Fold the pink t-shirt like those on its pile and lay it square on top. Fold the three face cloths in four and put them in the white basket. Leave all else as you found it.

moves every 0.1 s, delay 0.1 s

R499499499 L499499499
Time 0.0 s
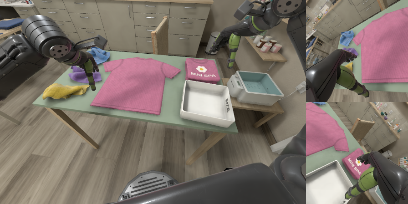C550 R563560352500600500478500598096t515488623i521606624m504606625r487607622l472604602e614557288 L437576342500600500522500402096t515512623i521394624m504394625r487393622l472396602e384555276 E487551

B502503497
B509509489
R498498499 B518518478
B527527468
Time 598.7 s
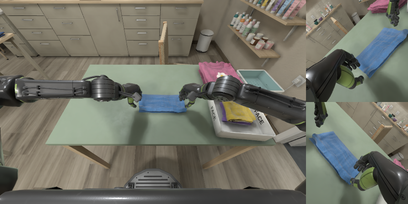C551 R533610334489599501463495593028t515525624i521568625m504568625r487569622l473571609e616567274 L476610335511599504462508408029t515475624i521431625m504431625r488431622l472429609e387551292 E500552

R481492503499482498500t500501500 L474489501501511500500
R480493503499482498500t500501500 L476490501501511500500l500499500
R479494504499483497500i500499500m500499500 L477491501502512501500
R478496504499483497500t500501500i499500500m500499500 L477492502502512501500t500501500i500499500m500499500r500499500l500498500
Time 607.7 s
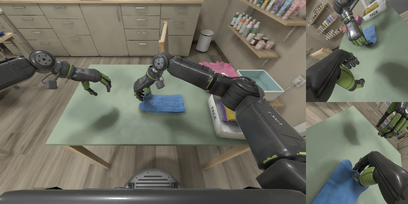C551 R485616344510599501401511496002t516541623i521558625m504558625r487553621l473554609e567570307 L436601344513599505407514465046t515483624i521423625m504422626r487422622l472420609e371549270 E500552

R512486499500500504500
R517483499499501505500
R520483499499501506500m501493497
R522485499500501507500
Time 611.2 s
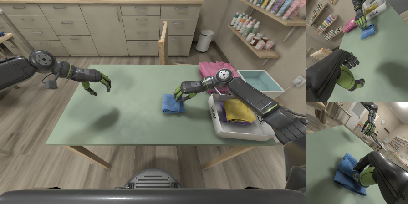C551 R531618343463593502407463504001t515542622i520559626m504558626r487552621l473554609e607583278 L436601344513599505407514465046t515483624i521423625m504422626r487422622l472420609e370549270 E500552

Rt500484502i501509500m500510500r500516500l499514500
Rt500482502i501510500m500510500r500512499l500511500
Rt500485502r500507499l501508500
Rt500494500r500503500l501505500
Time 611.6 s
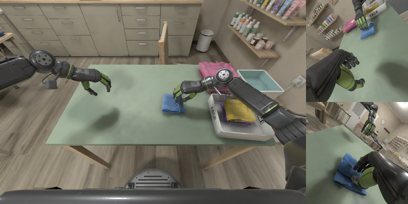C551 R531618343463593502407463504021t515530624i521566625m504567625r487566622l472567610e607583278 L436601344513599505407514465046t515483624i521423625m504422626r487422622l472420609e370549270 E500552

Rt500499500i500501500
R500499499500499500500
hold
R499499499
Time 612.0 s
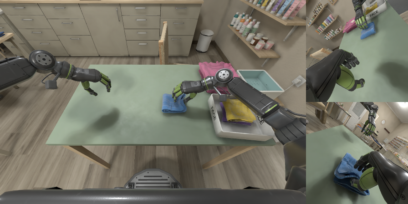C551 R531618343463593501407463504030t515524624i521569625m504569625r487569622l473571610e606583278 L436601344513599505407514465046t515483624i521423625m504422626r487422622l472420609e370549270 E500552

hold
R499498499
hold
R499498499
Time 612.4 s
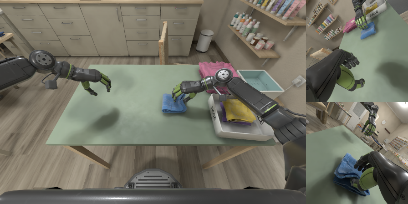C551 R530618343463593501407463503030t515524624i521569625m504569625r487569622l473571610e606583279 L436601344513599505407514465046t515483624i521423625m504422626r487422622l472420609e370549270 E500552

hold
R499499500
hold
R500499499
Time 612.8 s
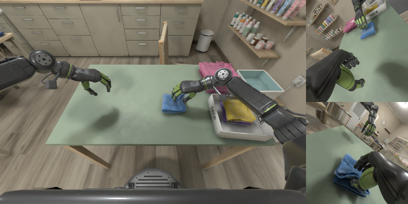C551 R530618343463593501407463503030t515524624i521569625m504569625r487569622l473571610e606583279 L436601344513599505407514465046t515483624i521423625m504422626r487422622l472420609e370549270 E500552

hold
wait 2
R512496498500501499500t500499500i500501500r500501500l500501500
R522492497500501497500t500497500i500503500m500502500r500503500l500503500
R518483497500501493500
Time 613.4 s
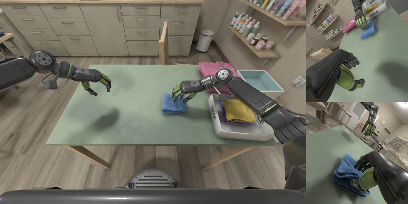C551 R532618343464593501407464504030t515524624i521569625m504569625r487569622l473572610e607583278 L436601344513599505407514465046t515483624i521423625m504422626r487422622l472420609e370549270 E500552

R508476498500500489500t500496500i500503500m500504500r500504500l500504500
R497475498499500487500i500502500
R489479498499500486500t500497500i500503500m500504500r500503500l500503500
R481484498500500487500e490483519
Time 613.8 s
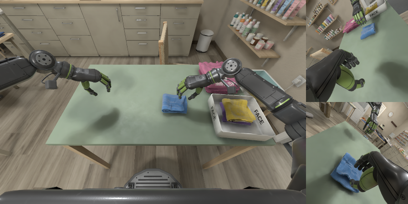C551 R536609342477597501403477505037t515520624i521573625m504573625r487574622l473576610e609576280 L435601344513599505407514465046t515483624i521423625m504422626r487422622l472420609e370549270 E500552

R479488499500500490500
R486493499500500494500
R496497499
hold
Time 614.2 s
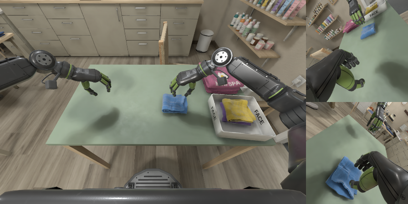C551 R530605342493600500400493505041t515519624i521575625m504576625r487575622l473577610e605571287 L436601344513599505407514465046t515483624i521423625m504422626r487422622l472420609e371549270 E500552

hold
R496499499500500498500
R490500499500501495500t500499500r500501500l500501500
R484501500499502492500
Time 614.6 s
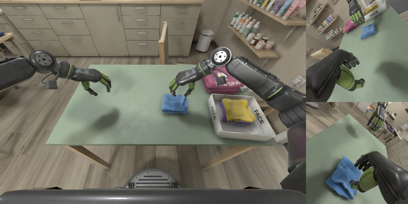C551 R529605342494600500400494505041t515519624i521575625m504576625r487575622l473577610e604570287 L435601344513599505407514465046t515483624i521423625m504422626r487422622l472420609e370549270 E500552

R480502500499502490500i500501500
R479503500500501489500
R481505500500502489500
R483507500499502489500
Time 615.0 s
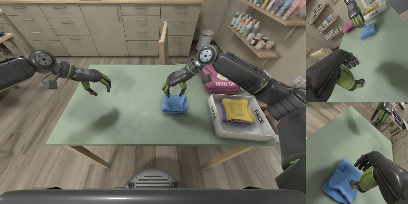C551 R522606342506600499400507507042t515518624i521575625m504576625r487576622l472578610e597568294 L436601344513599505407514465046t515483624i521423625m504422626r487422622l472420609e370549270 E500552

R484509501499502489500
R484513503500501489500
R485518504500501489500
R491523502499501492500
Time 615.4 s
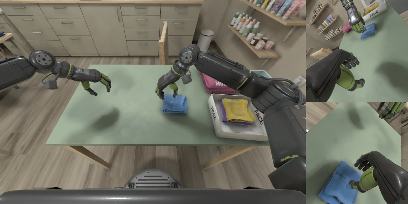C551 R515611343525597497404526510042t515518624i521576625m504576625r487576622l472578610e587566301 L436601344513599505407514465046t515483624i521423625m504422626r487422622l472420609e370549270 E500552

R497524500500501496500e491505503
R502521499500500499500
R503515498
R502508498500500500500
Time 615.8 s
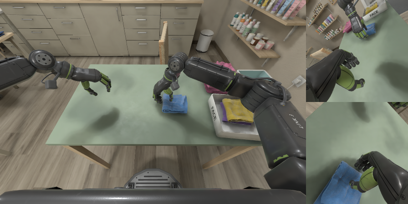C551 R512619344534594496406534511042t515518624i521576625m504576625r487576622l473578610e582568303 L436601344513599505407514465046t515483624i521423625m504422626r487422622l472420609e371549270 E500552

R501502499
hold
hold
hold
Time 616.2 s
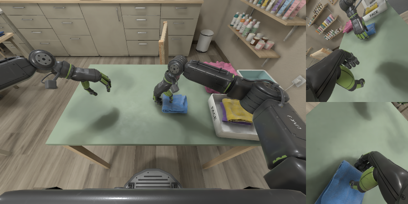C551 R513623344534594496406534511042t515518624i521576625m504576625r487576622l472578610e581569303 L436601344513599505407514465046t515483624i521423625m504422626r487422622l472420609e371549270 E500552

R501500499
R502500499
R502501499
hold
R501500499
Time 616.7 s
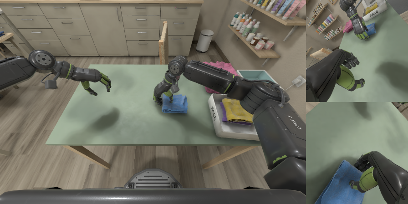C551 R513623344533594496406534510042t515518624i521576625m504576625r487576622l472578610e582570303 L436601344513599505407514465046t515483624i521423625m504422626r487422622l472420609e371549270 E500552

hold
hold
R502500499t500503500i500499500r500495500l500495500
Rt501510499i499495500m500498500
R503500499t500505500m500496500l500497500
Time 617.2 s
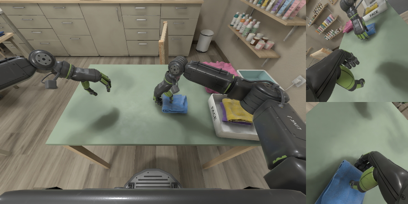C551 R513624344533594496406534511041t515519624i521575625m504576625r487574622l472576610e582570303 L436601344513599505407514465046t515483624i521423625m504422626r487422622l472420609e371549270 E500552

Rt500502500i500496500m500496500l500499500
R502499499t500502500i500496500m500496500r500497500l500497500
R502500499m500496500
R503500499t501508499i500496500m500498500r500495500l500495500
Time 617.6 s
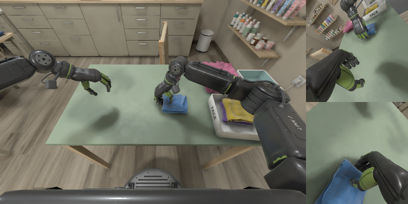C551 R514624344533594496406534510032t515524624i521570625m504572625r487571622l472573610e582570302 L436601344513599505407514465046t515483624i521423625m504422626r487422622l472420609e371549270 E500552

R503501499t501518496i500491498m500496499r500496500l500496500
R503501499t502525492i500487496m500494498r500496500l500496500
R503501499i500488496m500493498r500496500l500496500
R503501499t502516494i500491497m500494498r500496500l500496500
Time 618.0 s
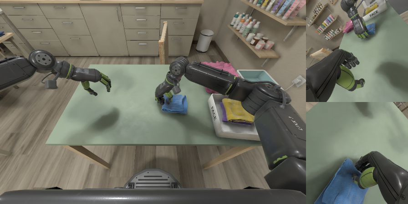C551 R514624344533594496406534510013t516536622i521563624m504567624r487566622l472568610e583570302 L436601344513599505407514465046t515483624i521423625m504422626r487422622l472420609e371549270 E500552

R503501499m500495499
R503500499i499491498
R503500499m501495499r500498500l500498500
R503501499t502514495i499490498r500498500
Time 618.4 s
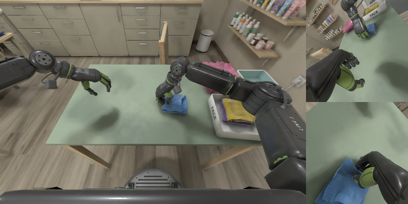C551 R515624344533594496406534510008t516539621i521562624m504565624r487563622l472564610e583570302 L436601344513599505407514465046t515483624i521423625m504422626r487422622l472420609e371549270 E500552

R503501499t502515494i500490497m500494499r500497500l500498500
R503500499i500489497m500494499
Rt502516494r500497500l500498500
R502501499i499489497m500494498
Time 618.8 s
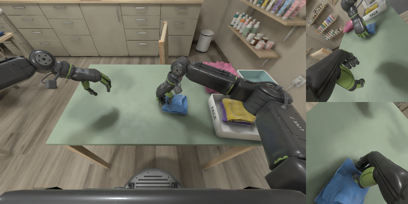C551 R516624344533594496406534510008t516539622i521561624m504563625r487560622l472562610e584570302 L436601344513599505407514465046t515483624i521423625m504422626r487422622l472420609e371549270 E500552

Rm500494498
Rt502517493i499488496m500493498r500498499l500498500
hold
Rt502518493
Rr501498500
Ri500487496
R502496499m501493498
R504491499l501499500
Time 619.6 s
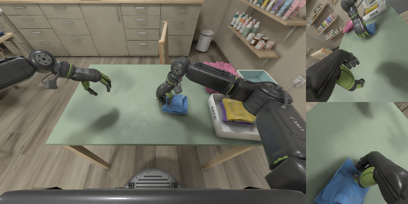C551 R516624344533594496406534510007t515539622i521561625m504563625r488558622l472559610e584570302 L436601344513599505407514465046t515483624i521423625m504422626r487422622l472420609e371549270 E500552

R506484498t502519492r500498499
R508475497500500499500m500493497r500497499
R510469497501500498500i499487495
R512467496500500498500
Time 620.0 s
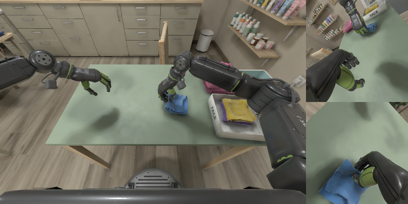C551 R518616343534594496407535511007t516539622i521560625m504562625r488558622l473558610e586567301 L436601344513599505407514465046t515483624i521423625m504422626r487422622l472420609e370549270 E500552

R513467496500500498500r500498500
R514468496500500498500
R515469496499500497500
R516470495499500497500t502520492
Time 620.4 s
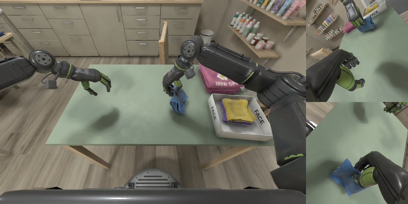C551 R523604342537593497408537511007t516539623i521560625m504562625r487557622l473558610e589561301 L436601344513599505407514465046t515483624i521423625m504422626r487422622l472420609e370549270 E500552

R517470495500500497500e508482497
R518470495500500497500l500499500e509482496
R519471495499501497500m501493497e508483496
R519473494499501497500
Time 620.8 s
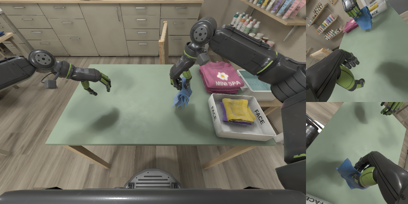C551 R531589340542591496410542510006t516539623i521560625m504562625r487557622l473558610e593553300 L436600344513599505407514465046t515483624i521423625m504422626r487422622l472420609e370549270 E500552

R520473494500500497500
R521474493499500497500
R519477494499500498500
R514484495500500498500
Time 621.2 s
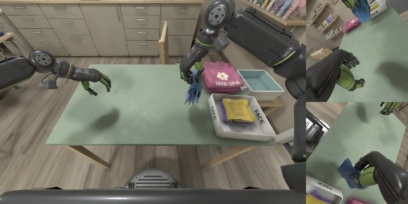C551 R540578337545589495412546511006t516539623i521560625m504561625r487557622l473557610e596547297 L436601344513599505407514465046t515483624i521423625m504422626r487422622l472420609e370549270 E500552

R509491496
R503495498
hold
hold
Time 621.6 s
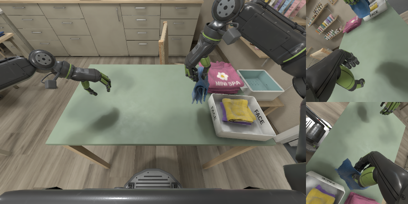C551 R543575336547588495412547511007t516539623i521560625m504561625r487557622l473557610e598545296 L436601344513599505407514465046t515483624i521423625m504422626r487422622l472420609e370549270 E500552

hold
hold
hold
R501500498
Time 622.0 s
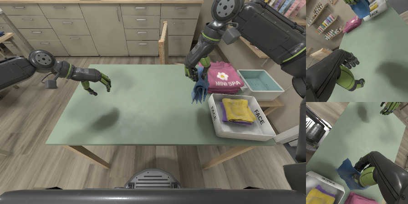C551 R543575336547588495412547510007t516539623i521560625m504561625r487557622l473557610e598545296 L436601344513599505407514465046t515483624i521423625m504422626r487422622l472420609e370549270 E500552

hold
R501500499
hold
hold
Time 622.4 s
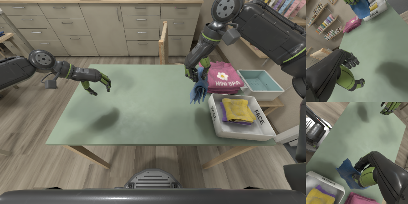C551 R543575336547588495412547510007t516539623i521560625m504561625r487557622l473557610e598545296 L436601344513599505407514465046t515483624i521423625m504422626r487422622l472420609e370549270 E500552

hold
hold
hold
hold
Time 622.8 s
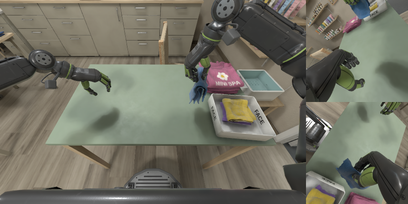C551 R543575336547588495412547510007t516539623i521560625m504561625r487557622l473557610e598545296 L436601344513599505407514465046t515483624i521423625m504422626r487422622l472420609e370549270 E500552

hold
hold
hold
hold
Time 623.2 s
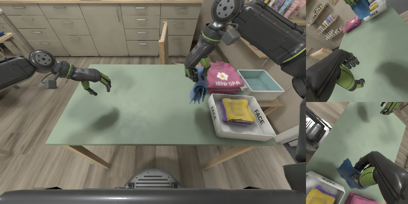C551 R543575336547588495412547510007t516539623i521560625m504561625r487557622l473557610e598545296 L436601344513599505407514465046t515483624i521423625m504422626r487422622l472420609e370549270 E500552

hold
hold
hold
hold
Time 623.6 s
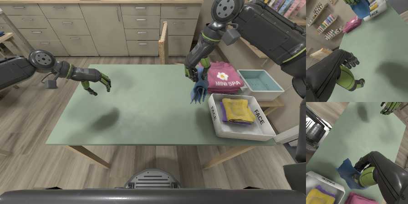C551 R543575336547588495412547510007t516539623i521560625m504561625r487557622l473557610e598545296 L436601344513599505407514465046t515483624i521423625m504422626r487422622l472420609e370549270 E500552

hold
hold
hold
hold
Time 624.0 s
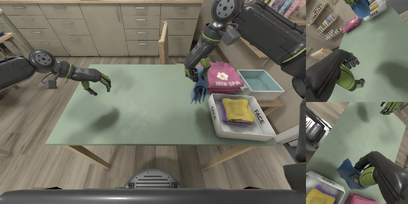C551 R543575336547588495412547510007t516539623i521560625m504561625r487557622l473557610e598545296 L436601344513599505407514465046t515483624i521423625m504422626r487422622l472420609e370549270 E500552

hold
hold
hold
hold
